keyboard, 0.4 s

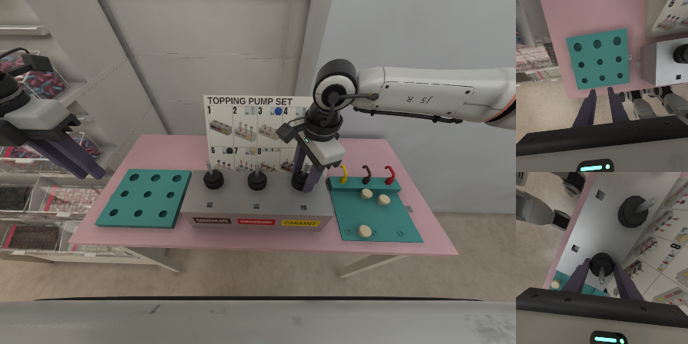R 123 391 280, 0 100 0, -32 0 95, 55. L -384 310 240, 0 100 0, 100 0 -3, 28. Base. Head 0 52. Camera 516, 0 79 61, 100 0 0

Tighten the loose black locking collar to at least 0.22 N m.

R> z15
